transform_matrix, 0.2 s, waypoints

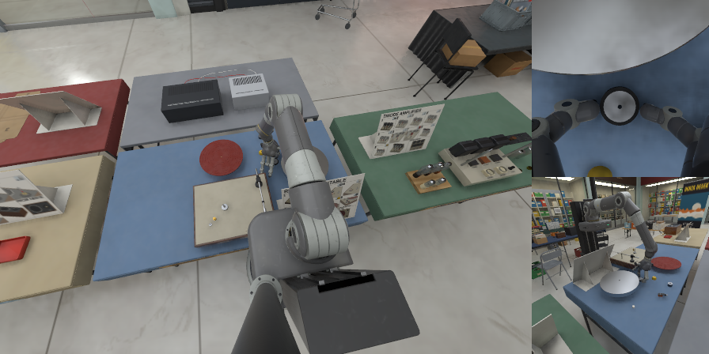R 620 -23 11, -19 -20 -96, -80 60 3, 51, tips 0 -38 161, 30 123 159, 0 35 162, -30 125 157. Base. Head -10 63. Camera 2 145 1028, 45 -8 -89, -17 -98 0
matrix: -0.572 -0.798 -0.189 0.620 -0.773 0.602 -0.201 -0.023 0.274 0.031 -0.961 0.011; gripper: 0.051; thumb: 0.000 -0.038 0.161; index: 0.030 0.123 0.159; middle: 0.000 0.035 0.162; ring: -0.030 0.125 0.157
base: 0.000 0.000 0.000
head: -0.176 1.100

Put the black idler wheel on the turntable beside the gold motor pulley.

matrix: -0.571 -0.798 -0.193 0.620 -0.772 0.601 -0.206 -0.023 0.280 0.031 -0.959 0.012; gripper: 0.038; thumb: 0.000 -0.033 0.158; index: 0.030 0.125 0.156; middle: 0.000 0.028 0.160; ring: -0.030 0.126 0.157
base: 0.000 0.000 -0.001
